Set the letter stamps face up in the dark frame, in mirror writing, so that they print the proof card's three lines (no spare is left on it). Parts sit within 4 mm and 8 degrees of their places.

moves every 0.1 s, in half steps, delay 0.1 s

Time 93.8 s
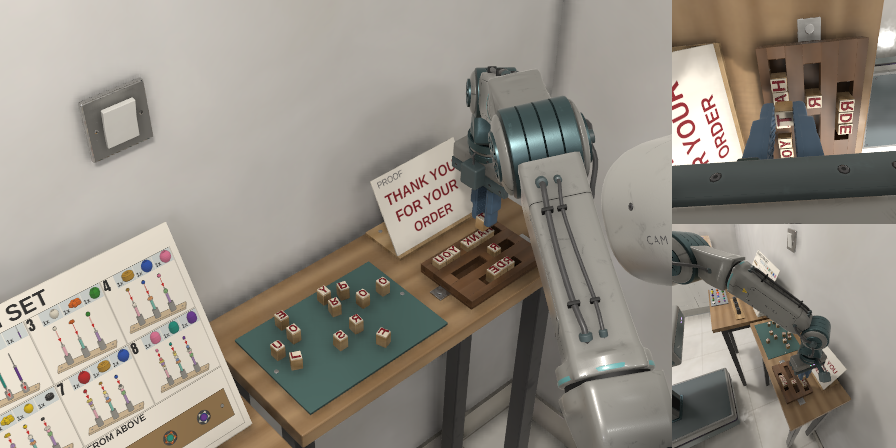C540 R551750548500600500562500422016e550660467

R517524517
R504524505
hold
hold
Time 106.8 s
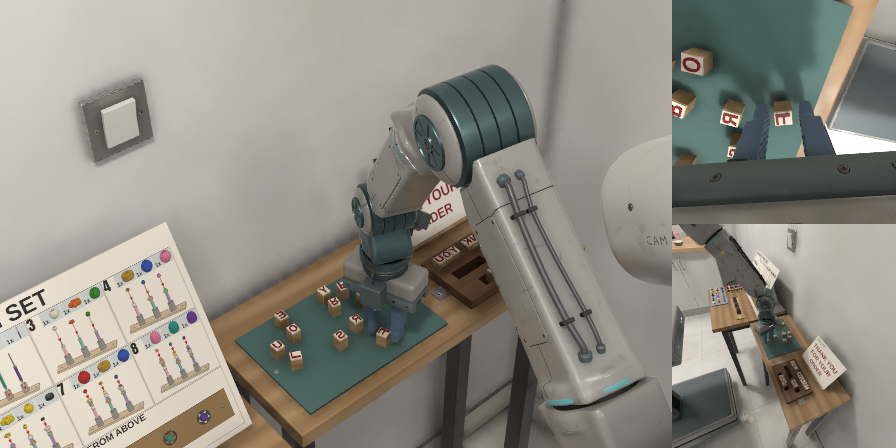C540 R508760495500600499585499448027e526634443

R500502500
R500500500502498499473
hold
R500500500500500500500
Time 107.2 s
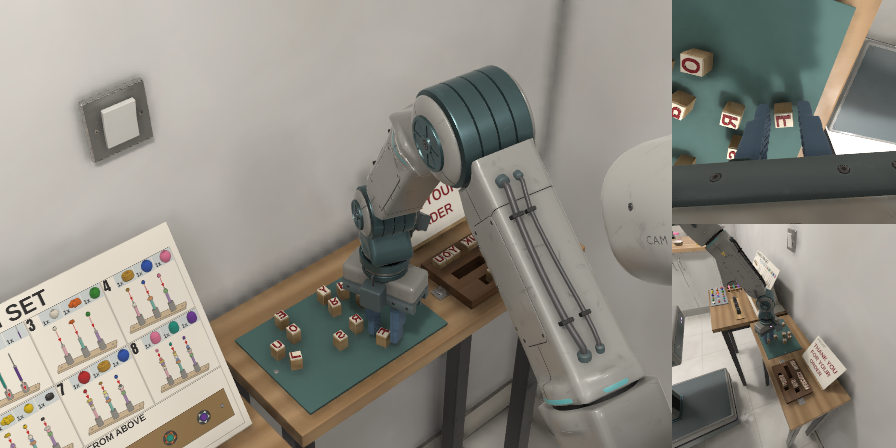C540 R508761495500600500586500449016e526635443

hold
hold
hold
R500478500
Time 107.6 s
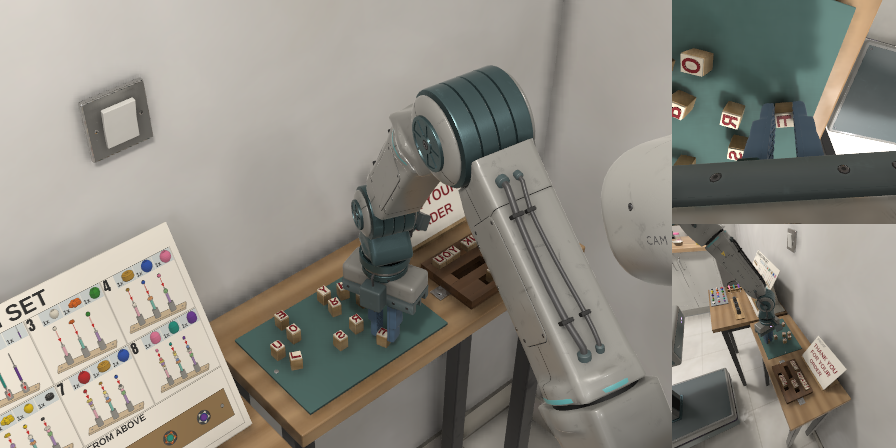C540 R508761495500600500586500448016e526635443

R503456501
R510450509501504502500
R523462521500510500500
R542476544500512500500
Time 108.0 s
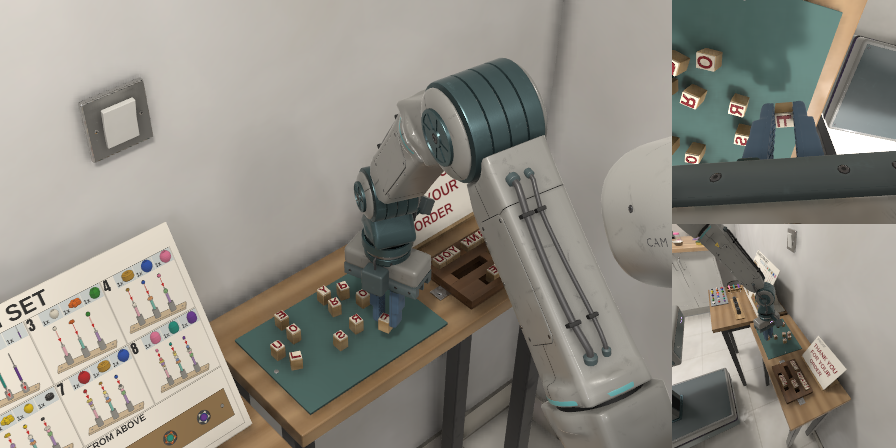C540 R510753497500600500585500447016e528631440

R558488557500512500500
R568496566500512500500
R574500570500512500500
R574500572500512500500
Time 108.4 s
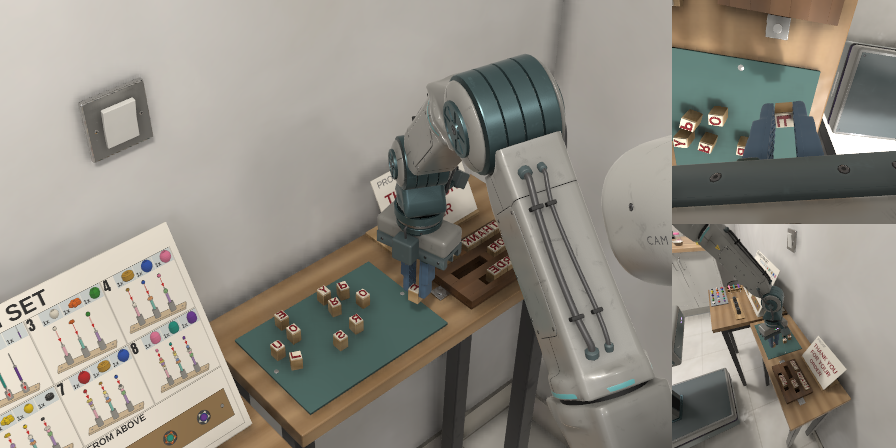C540 R524750511500600500579500438016e535634446

R574500572500512500500
R574500572502512499500
R574500572502512499500
R574500572500512500500
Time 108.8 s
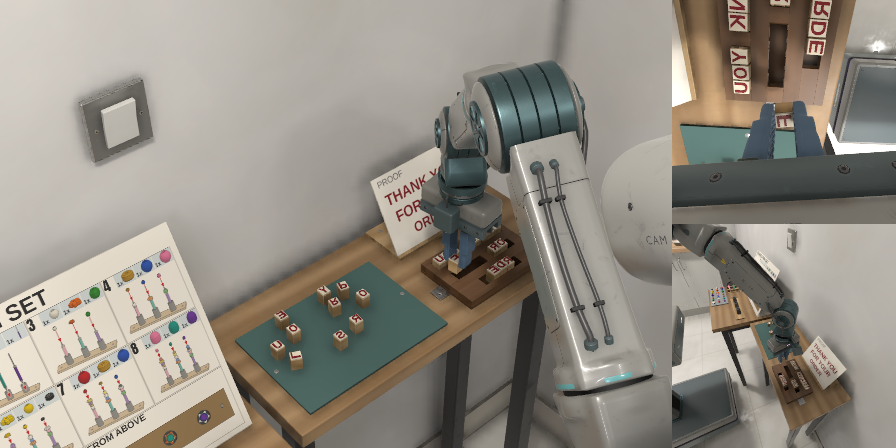C540 R538750524500600500574500432016e541639453

R574500572500510500500
R571502569500510500500
R565506563502512499500
R550514547502512499500
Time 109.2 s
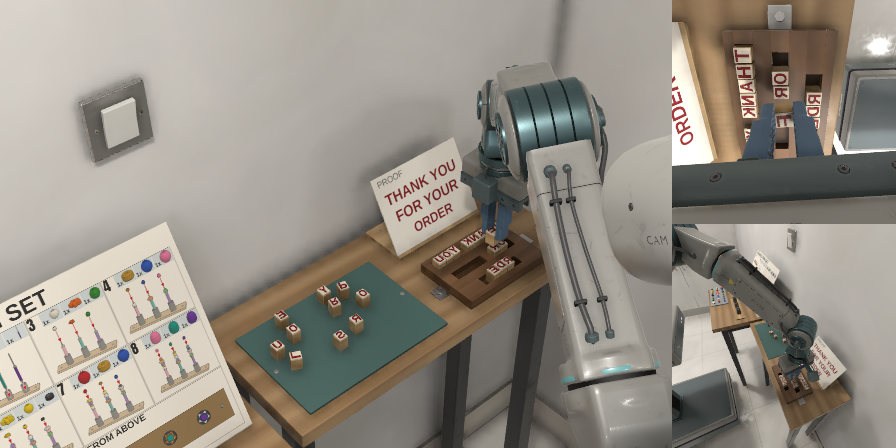C540 R554750539500600499568499427016e549649461

R533522530503512501500
R516524515
R504524505500502500500
R498514501
